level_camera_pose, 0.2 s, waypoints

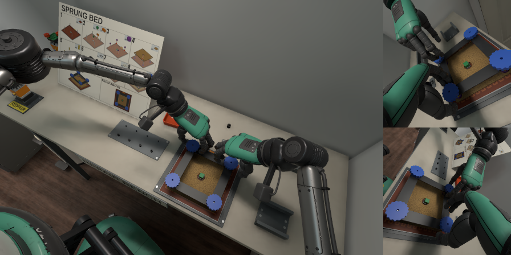R 129 514 222, 0 100 1, -76 0 66, 54, tips 15 12 124, 23 82 125, 6 81 125, -10 40 66, -21 39 59. L 28 548 306, 2 100 1, -90 2 43, 47, tips 15 -16 124, 24 -78 125, 6 -78 125, -10 -40 66, -21 -39 60. Base. Camera 603, 3 83 56, 100 -4 0
R532629306500600501424500566054t500500500i500500500m500500500r500500500l500500500 L507637326502600501410502543047t500500500i500500500m500500500r500500500l500500500 B500500500

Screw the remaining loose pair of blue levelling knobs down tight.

R534631309500600500415500553054 L507637326502600500410502543047r500499500l500499500
